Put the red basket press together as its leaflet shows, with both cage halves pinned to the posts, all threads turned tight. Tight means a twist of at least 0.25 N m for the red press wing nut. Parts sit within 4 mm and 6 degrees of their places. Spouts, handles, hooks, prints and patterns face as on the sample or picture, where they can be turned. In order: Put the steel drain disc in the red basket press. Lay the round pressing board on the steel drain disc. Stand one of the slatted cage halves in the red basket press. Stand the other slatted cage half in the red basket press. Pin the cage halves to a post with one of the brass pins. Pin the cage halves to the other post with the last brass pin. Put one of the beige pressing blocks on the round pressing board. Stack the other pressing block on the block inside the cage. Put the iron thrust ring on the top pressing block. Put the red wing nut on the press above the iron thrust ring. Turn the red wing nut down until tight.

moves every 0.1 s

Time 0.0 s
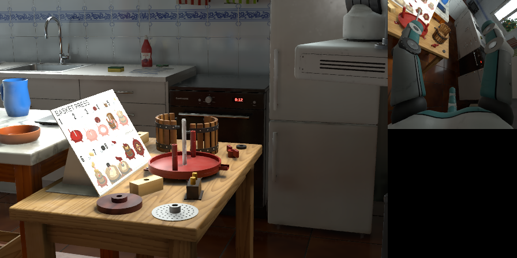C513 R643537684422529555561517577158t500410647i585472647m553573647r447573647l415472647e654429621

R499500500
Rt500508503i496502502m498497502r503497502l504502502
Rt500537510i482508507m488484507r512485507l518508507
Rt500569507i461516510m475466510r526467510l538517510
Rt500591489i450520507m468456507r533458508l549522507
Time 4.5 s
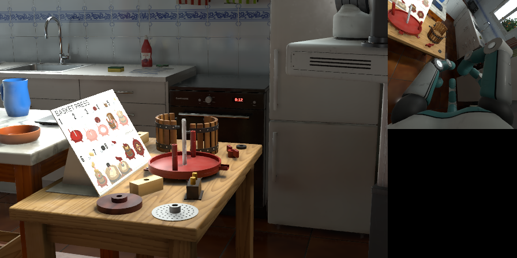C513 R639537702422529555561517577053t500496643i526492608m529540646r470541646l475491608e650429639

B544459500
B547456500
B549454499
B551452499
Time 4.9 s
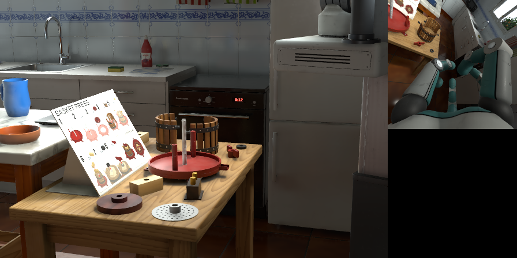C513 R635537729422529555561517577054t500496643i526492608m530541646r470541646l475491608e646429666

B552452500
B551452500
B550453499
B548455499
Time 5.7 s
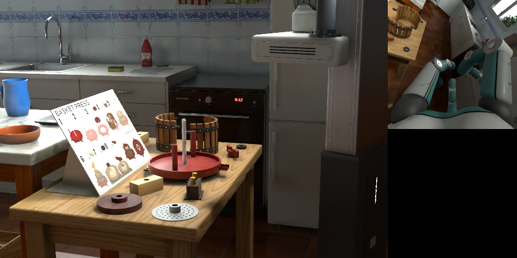C513 R627538784422529555561518577054t500496643i526492608m530541646r470541646l475491608e638429720

B525476500
B519482499
B513488499
hold
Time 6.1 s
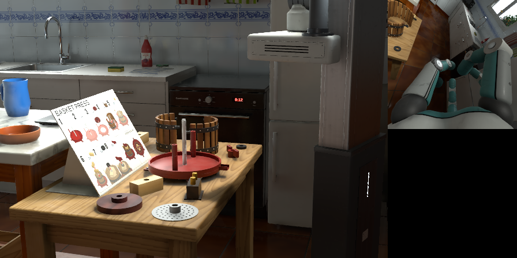C513 R626538796422529555561518577054t500496643i526492608m530541646r470541646l475491608e636429732

hold
hold
hold
hold
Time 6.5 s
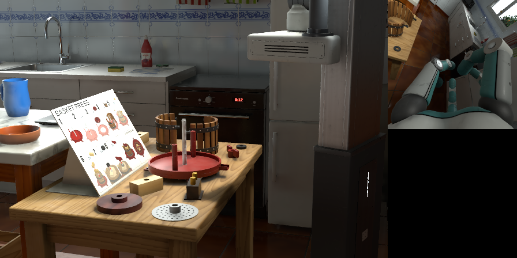C513 R626537795422529555561517577054t500496643i526492608m530541646r470541646l475491608e636429732

hold
hold
hold
hold
R499500500
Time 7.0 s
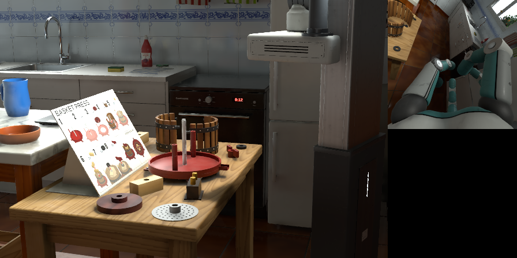C513 R626537795422529555561518577054t500496643i526492608m530541646r470541646l475491608e636429732

R499503500e500504500
R499509500e500509500
R499514499e500515500
R499518499e500519500
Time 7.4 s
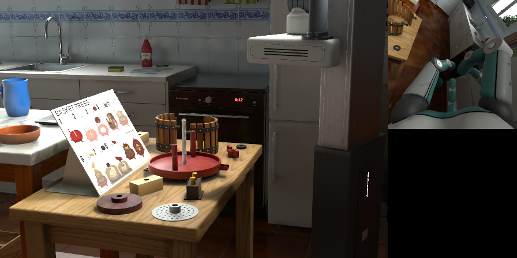C513 R626541795422529555561517577054t500496643i526492608m530541646r470541646l475491608e637433732

R499522500e501522501
R499526500e503525503
R499524500e502523502
R499521500e500521500
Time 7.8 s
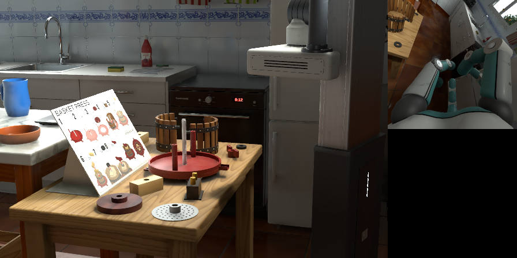C513 R626551795422529555561518577054t500496643i526492608m530541646r470541646l475491608e638443733

R499520500e499520499
R498521500e499521500
R498521500e500521500
R499519499e499520499
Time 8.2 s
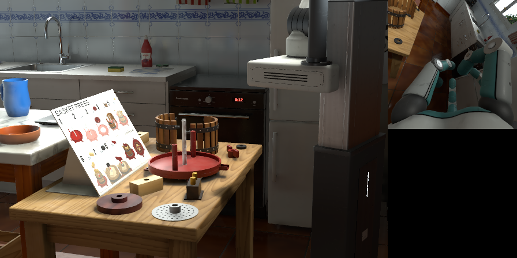C513 R626561796422529555561518577054t500496643i526492608m530541646r470541646l475491608e638452733

R499520499e500521499
R499521500e500522500
R499522500e500522501
R499521500e500522500
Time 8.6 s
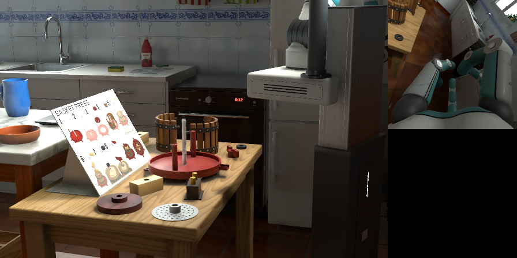C513 R626569796422529555561518577054t500496643i526492608m530541646r470541646l475491608e638461733

R499521500e500521500
R499520500e500521500
R499520500e500520500
R499519499e499520499
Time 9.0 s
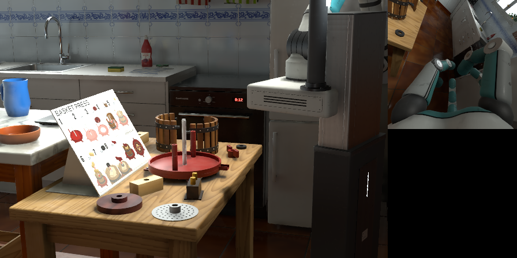C513 R626579796422529555561518577054t500496643i526492608m530541646r470541646l475491608e638470733

R499520499e499521499
R499521500e500522500
R499521500e500521500
R499519500e499520499
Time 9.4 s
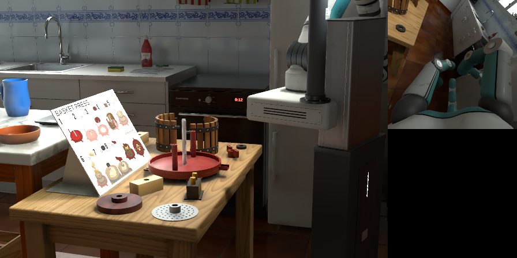C513 R626588796422529555561518577054t500496643i526492608m530541646r470541646l475491608e638479733

R499514500e496517497
R499508500e496511497
R499503499
hold
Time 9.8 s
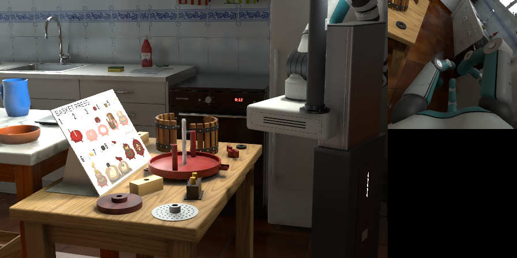C513 R626592795422529555561518577054t500496643i526492608m530541646r470541646l475491608e636484732

hold
hold
hold
R500490501500501499500
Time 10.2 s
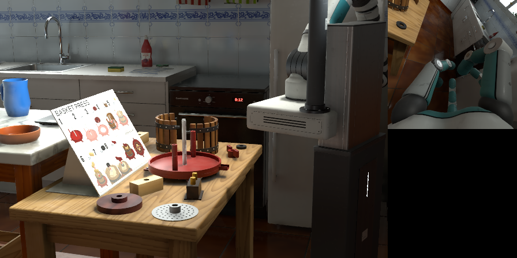C513 R626592795422529556561518577054t500496643i526492608m530541646r470541646l475491608e636484732

R502478502499502498500
R504463502498502496500
R501456503497501494500
R479466505493494493500
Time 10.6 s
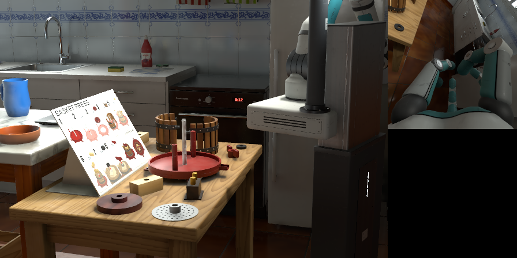C513 R626577797425537555564516575054t500496643i526492608m530541646r470541646l475491608e625476724

R455484506489487493500
R442500505487482494500
R439509502487480495500
R439512498488479494500
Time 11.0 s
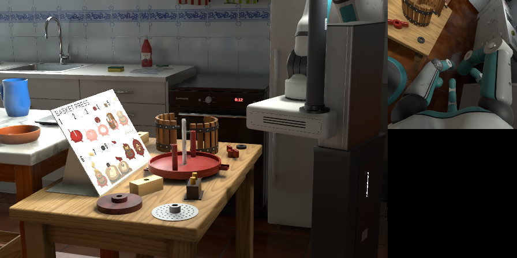C513 R602578797418552526544526586054t500496643i526492608m530541646r470541646l475491608e612472723

R439513493489479492500
R439512488490479490500
R439512485490479489500
R441511481491478488500
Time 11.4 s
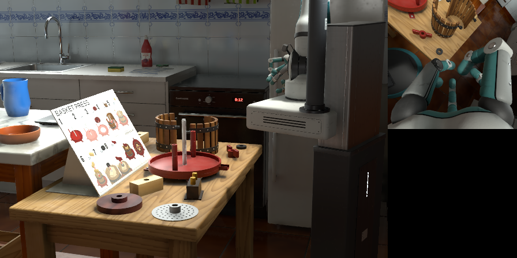C513 R576583791425566492521535591054t500496643i526492608m530541646r470541646l475491608e604471726

R443511478493478487500
R445511474496478485500
R446510471498478484500
R448509468500478484500
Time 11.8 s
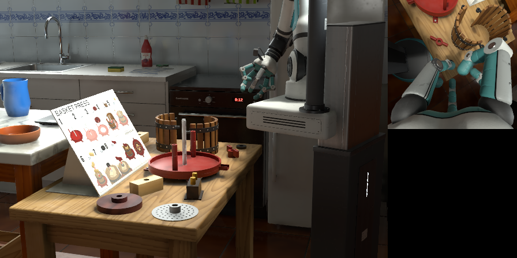C513 R553589778449579467499538592054t500496643i526492608m530541646r470541646l475491608e594471725

R451508467502478485500
R453506465504478486500
R454505463506479486500
R457504462508479488500
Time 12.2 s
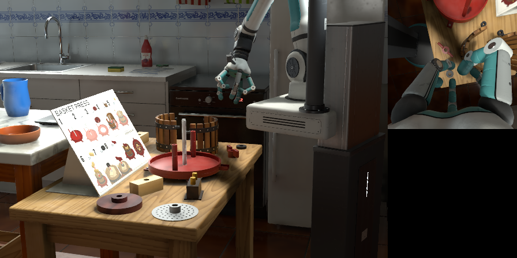C513 R534592763480590462477534591054t500496643i526492608m530541646r470541646l475491608e586470720

R459502461510479490500
R459501459511480492500
R459499456513480494500
R461498453514479496500
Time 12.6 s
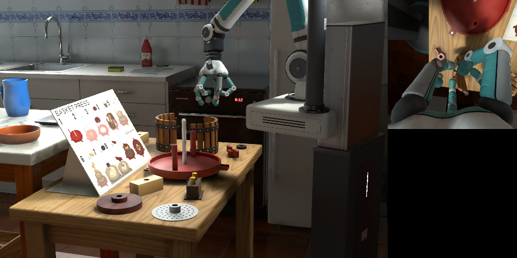C513 R517593746501597476453522586054t500496643i526492608m530541646r470541646l475491608e581470713

R462496450514479498500
R464495447513480501500
R467494445512481503500
R471493444511481505500
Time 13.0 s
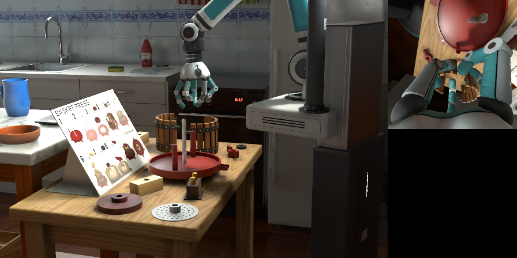C513 R502591723504600497430505571054t500496643i526492608m530541646r470541646l475491608e579469706

R475492443510482506500
R479491441509483507500
R482490440507483508500
R486490439505483509500
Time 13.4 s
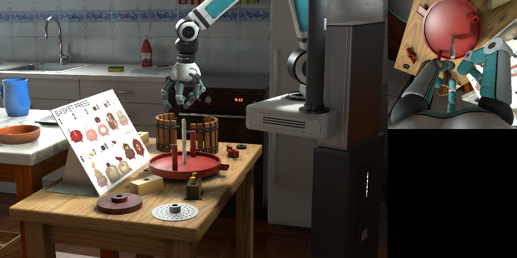C513 R492587698493599511414488550054t500496643i526492608m530541646r470541646l475491608e581469700

R491490439504484509500
R495489439503485509500
R498489439502485510500
R502489439501485510500
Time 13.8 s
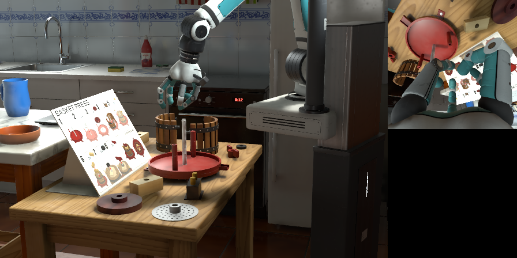C513 R489583671476596513408474529054t500496643i526492608m530541646r470541646l475491608e584468697

R507488439500485509500
R510488440499485508500
R514489441498486508500
R514498446498487508500
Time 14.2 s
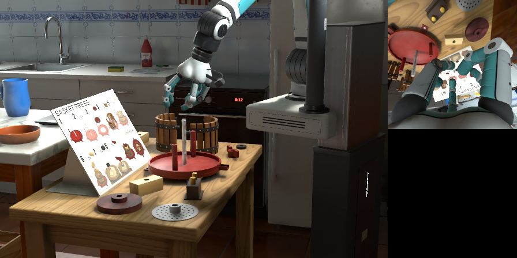C513 R494578645462592506408462509054t500496643i526492608m530541646r470541646l475491608e587468695

R511519459498490506500
R507541475499494503500
R503556490499497501500
R501562498
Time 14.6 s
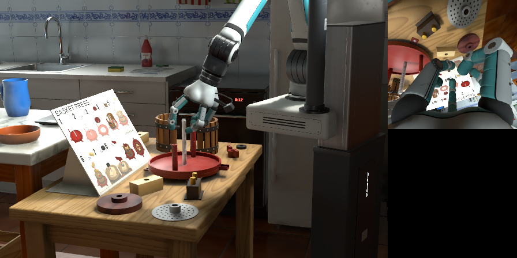C513 R496596635458591502409458502054t500496643i526492608m530541646r470541646l475491608e580470687

R501564500
R500559491
R497550474
R494541460
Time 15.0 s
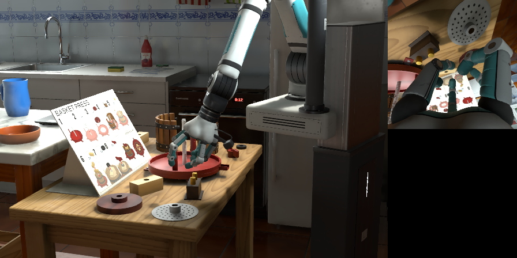C513 R495620627458591501409458502054t500496643i526492608m530541646r470541646l475491608e565479671

R494533456
R495525461
R496517471
R498510482
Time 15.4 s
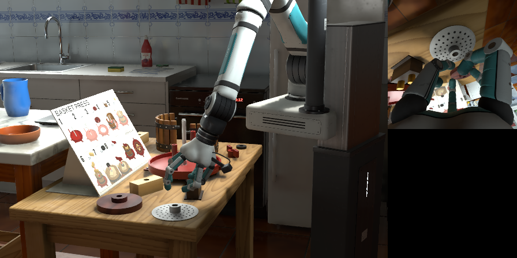C513 R493630613458591502409458502054t500496643i526492608m530541646r470541646l475491608e558489657

R499503492
R500500499
hold
hold
hold
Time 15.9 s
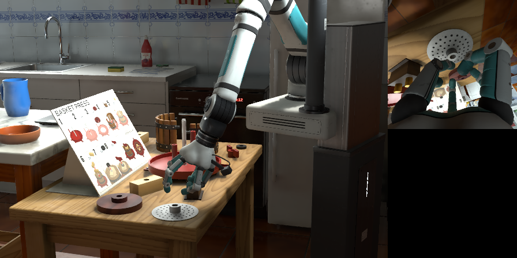C513 R493631611458591501409458502054t500496643i526492608m530541646r470541646l475491608e557491655

hold
hold
R502499502
hold
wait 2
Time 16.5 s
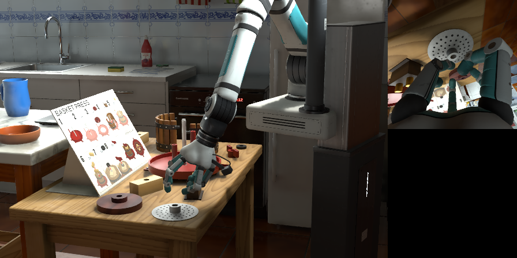C513 R493631611458591501409458502054t500496643i526492608m530541646r470541646l475491608e557490655

R501505501
R501512501
R501519500
R500523500
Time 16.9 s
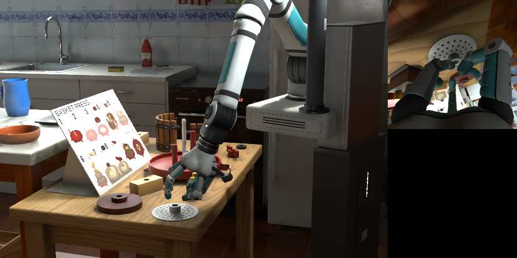C513 R493637611458591501409458502054t500496643i526492608m530541646r470541646l475491608e555493653

R500522501
R501518502
R501512501
R501508501
